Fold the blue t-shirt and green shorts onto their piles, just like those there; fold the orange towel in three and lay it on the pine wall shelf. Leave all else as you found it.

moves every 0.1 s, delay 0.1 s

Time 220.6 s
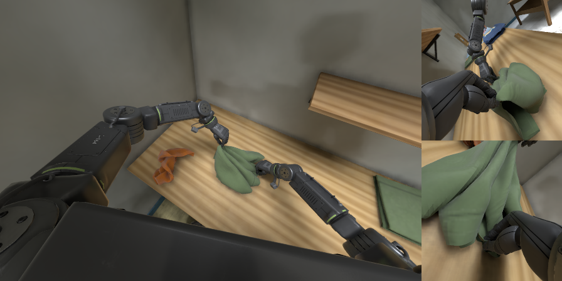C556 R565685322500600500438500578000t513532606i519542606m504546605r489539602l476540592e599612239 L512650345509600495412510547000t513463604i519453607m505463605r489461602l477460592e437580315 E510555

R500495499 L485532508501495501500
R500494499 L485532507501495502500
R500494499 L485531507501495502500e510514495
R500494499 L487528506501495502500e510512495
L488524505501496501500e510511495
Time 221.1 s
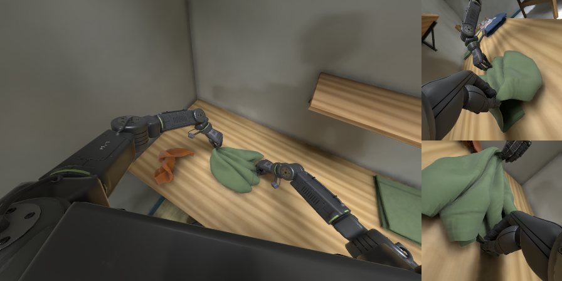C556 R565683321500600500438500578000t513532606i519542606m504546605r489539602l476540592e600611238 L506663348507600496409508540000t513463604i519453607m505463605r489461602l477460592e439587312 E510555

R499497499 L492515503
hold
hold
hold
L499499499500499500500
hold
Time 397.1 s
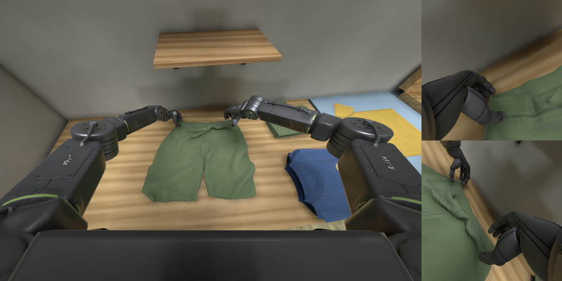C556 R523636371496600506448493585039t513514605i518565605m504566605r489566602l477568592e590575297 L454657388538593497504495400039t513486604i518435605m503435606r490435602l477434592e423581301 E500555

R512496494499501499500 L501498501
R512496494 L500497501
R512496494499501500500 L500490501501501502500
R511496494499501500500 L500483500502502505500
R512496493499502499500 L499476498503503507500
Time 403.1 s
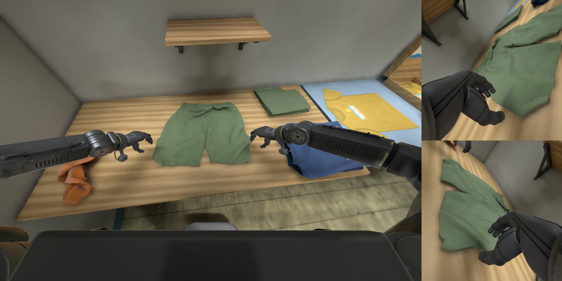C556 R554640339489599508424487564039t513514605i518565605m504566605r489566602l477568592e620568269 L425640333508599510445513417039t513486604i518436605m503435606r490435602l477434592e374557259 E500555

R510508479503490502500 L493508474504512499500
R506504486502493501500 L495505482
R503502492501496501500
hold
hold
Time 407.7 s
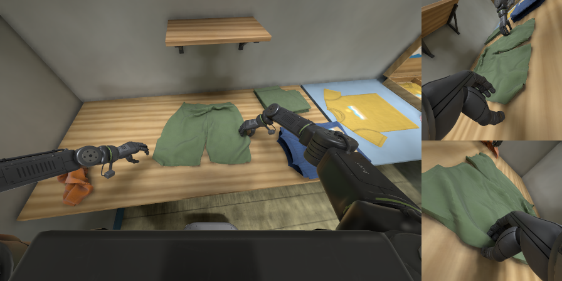C556 R549660366500600500402500518021t513523605i518557606m504556605r489555602l477562592e581586298 L422643323511598513434517427039t513486604i518436605m503435606r490435602l477434592e372558251 E500555

Rt499505499i500493499m500495500r500495500l500496500
Rt499505500i500492499m500495500r500495500l500495500
Rt500505500i500492499m500495500r500495500l500495500
Rt500504500m500495500r500495500l500494500
Rt500506500i500493500m500495500r500495500l500494499
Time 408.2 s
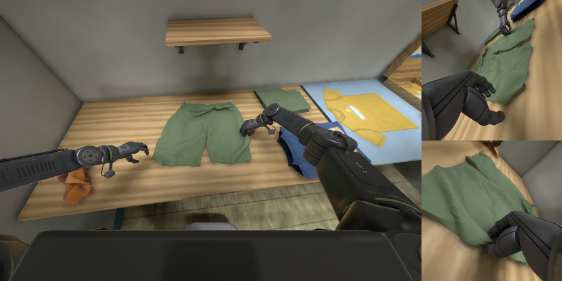C556 R549660367500600500402500518008t512529605i518549606m504549605r489547602l477556592e581586298 L422643323511598513434517427039t513486604i518436605m503435606r490435602l477434592e372558251 E500555

Rt500507500i500498500m500495500r500495500l500494499
Rt500507499i500500499m500494499r500494500l500494500
Rt500506499m500495499
Rt502516495i499490497m500496498r501496499l500491500
Rt503526490i499484495m500494497
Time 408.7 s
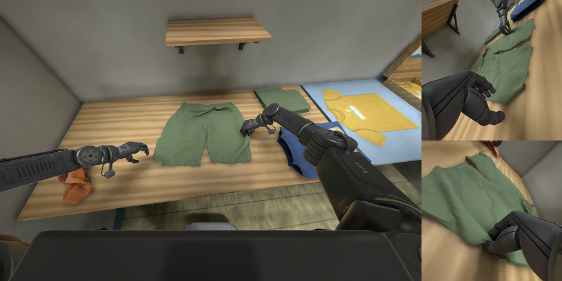C556 R549660367500600500402500518003t512531606i518547606m503545606r489541603l476547592e581586298 L422643323511598513434517427039t513486604i518436605m503435606r490435602l477434592e372558251 E500555

R501501498t504533484i498480492m501492495
hold
Rt504534484i496482492m501491496
hold
hold
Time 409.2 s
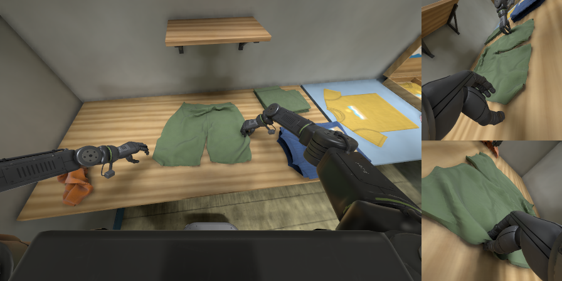C556 R549660367500600500402500518000t512532606i518544606m504545606r489541603l476540592e581586298 L422643323511598513434517427039t513486604i518436605m503435606r490435602l477434592e372558251 E500555

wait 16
R503496498500500502500
R505492497501500504500
R507488496501500506500e514495496
R509486495501500507500
R510486494501500508500
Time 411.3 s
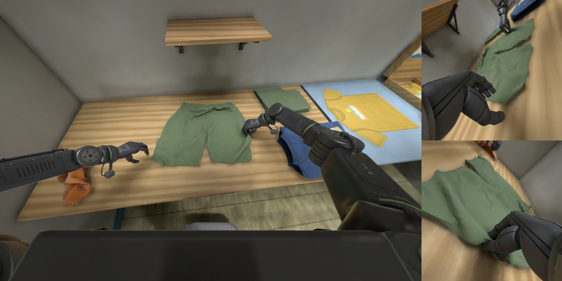C556 R550658366496600501402495518000t512532606i518544606m504545606r489541603l476540592e583585297 L422643323511598513434517427039t513486604i518436605m503435606r490435602l477434592e372558250 E500555

R512488494502500508500
R514493493502499509500
R514496492502498509500
R516500491501498509500
R515501491501498509500
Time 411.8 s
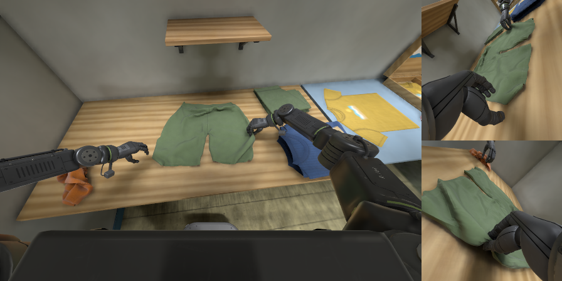C556 R555654364483599503403483517000t512532606i518544606m504545606r489541603l476540592e589585294 L422643323511598513434517427039t513486604i518436605m503435606r490435602l477434592e372558250 E500555

R516504491501498509500
R515505491501498508500
R514507491501498507500
R512507492501498506500
R509505494
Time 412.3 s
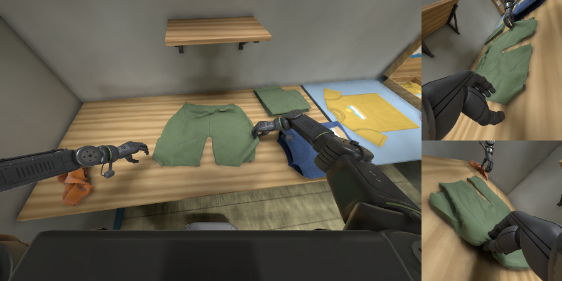C556 R560656361472596504405471514000t512532606i518544606m504545606r489541603l476540592e588588293 L422643323511598513434517427039t513486604i518436605m503435606r490435602l477434592e372558250 E500555

hold
hold
hold
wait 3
R501499498t504529487i498485493m500493496r500500499l500502501
R502499498t502511495i500501499m499504498r499510501l498511502
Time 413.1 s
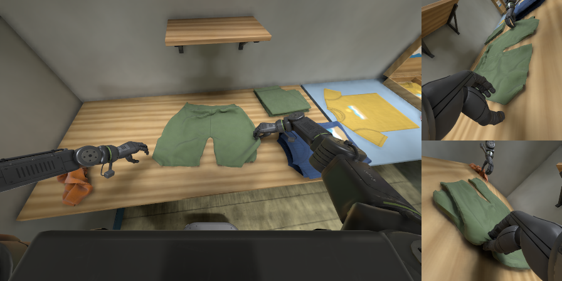C556 R562657360470595504406469512000t512532606i518544606m504545606r489541603l476540592e586590294 L422643323511598513434517427039t513486604i518436605m503435606r490435602l477434592e372558250 E500555

R503499497t500489499i499515501m499515500r499519501l499520501
R504499497t499480499i498518500m500517499r500519500l501525499
R504499498t500476499i498520498m500517499l502517498
R504498498t500486499i499511498m500509499r501508498
R503498498t500495500i499504499m500503500r501506499l501503499
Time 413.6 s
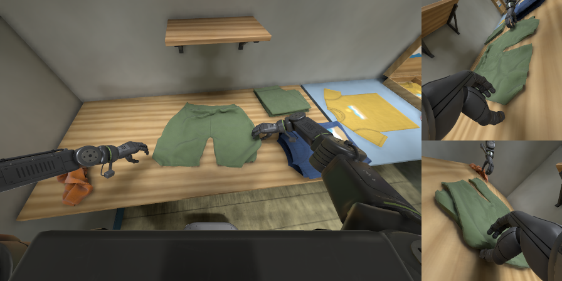C556 R563657360470595504406469513037t513515604i518564606m503565605r489561603l476566592e585589294 L422643323511598513434517427039t513486604i518436605m503435606r490435602l477434592e372558251 E500555

R503498498
R503498498r500502500l500501500
R503498498t500501500
R503498498
R503499498
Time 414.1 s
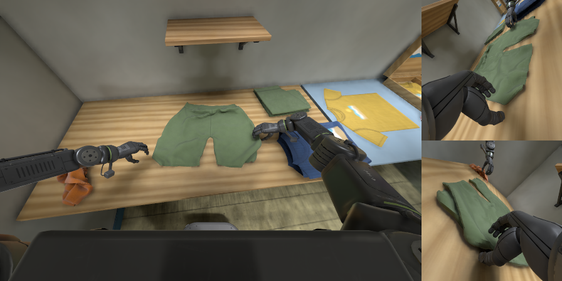C556 R564657360470595504406469512041t513513605i517566605m503566605r489566602l477568591e585589294 L422643323511598513434517427039t513486604i518436605m503435606r490435602l477434592e372558251 E500555

R503499498
R503499498
R503498498
R504497498
R503493499500501498500
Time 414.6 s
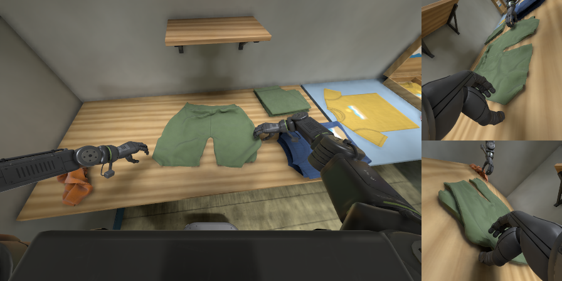C556 R566657359470595504406469512040t513513604i517566605m503566605r489566602l477568591e585589294 L422643323511598513434517427039t513486604i518436605m503435606r490435602l477434592e372558251 E500555

R501487498500503496500
R500482497499504494500
R499479496499505493500
R499480497499505492500
R498483498499506492500e521482492
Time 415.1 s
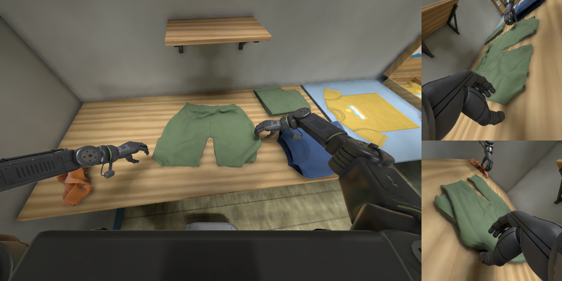C556 R566651359477597504404477517040t513513604i517566605m503566605r489566602l477568591e595586289 L422643323511598513434517427039t513486604i518436605m503435606r490435602l477434592e372558251 E500555

R497487497498507493500
R496491493498509494500
R495494488498511495500
R492495482498512495500
R489495476498512495500
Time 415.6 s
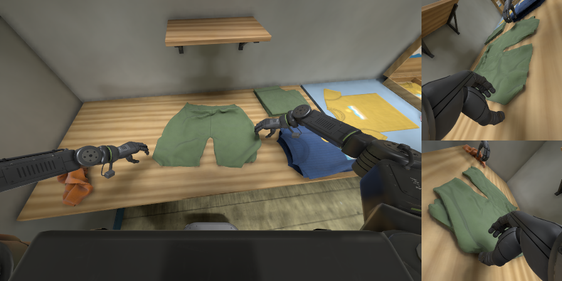C556 R565647357488599504405487529040t513513604i517566605m503566605r489566602l477568591e605580284 L422643323511598513434517427039t513486604i518436605m503435606r490435602l477434592e372558251 E500555

R486495471498511495500
R484496467498510496500
R482497464498510496500
R482498463498510496500
R482498463498509496500
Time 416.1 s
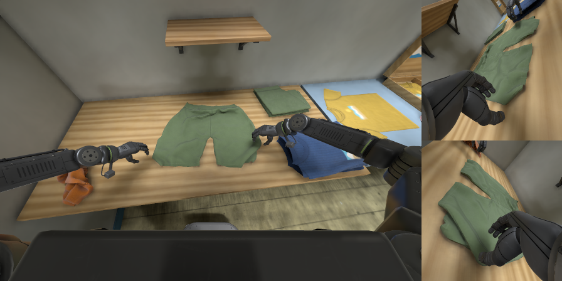C556 R559646345496600502411495544040t513513604i517566605m503566605r489566602l477568591e614574276 L422643323511598513434517427039t513486604i518436605m503435606r490435602l477434592e372558251 E500555

R483499465498508497500
R485499469498507498500e507489493
R490499478
R494499488
hold
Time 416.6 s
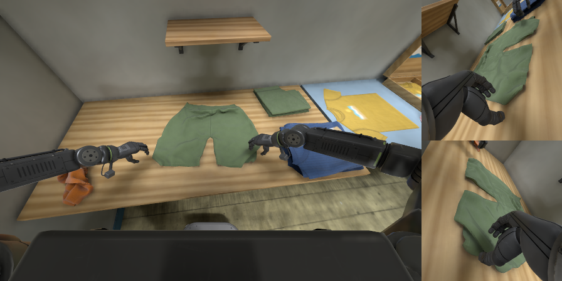C556 R553646333500600501415499553040t513513604i517566605m503566605r489566602l477568591e618569272 L422643323511598513434517427039t513486604i518436605m503435606r490435602l477434592e372558251 E500555

hold
hold
R502500497500503500500t500503500i500497500m500498500r500497500l500497500
R503501495500505500500t500504500i500498500m500499500
R504503493500508500500t501513498i500494499m500497499
R505506492500509500500t500503500i500499500m500499500
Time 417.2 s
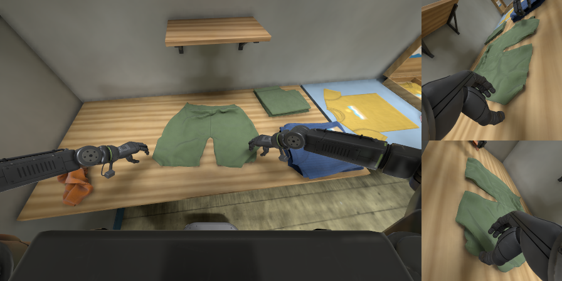C556 R553646331500600500417500556037t513515605i517564605m503564605r489564602l477566591e618569271 L422643323511598513434517427039t513486604i518436605m503435606r490435602l477434592e372558251 E500555

R505510492500510499500t500510498i500494499m500496499
R504512493500511500500t499495501i500501501m500499501
R503515494500511500500
R503517495500511500500m500501501
R502519496500509500500
